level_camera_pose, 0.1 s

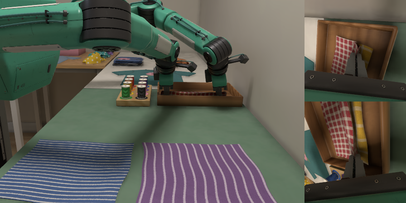R 57 281 1049, 6 82 56, -3 57 -82, 3. L 255 282 1044, 21 81 55, -3 57 -82, 3. Base. Camera 321, 0 29 96, 100 -1 0
R514570512506582556497557418003 L564570511521581555497557418003 B500500500

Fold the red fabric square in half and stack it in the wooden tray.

R514570512506582556497557418018 L564570511521580556497558418018
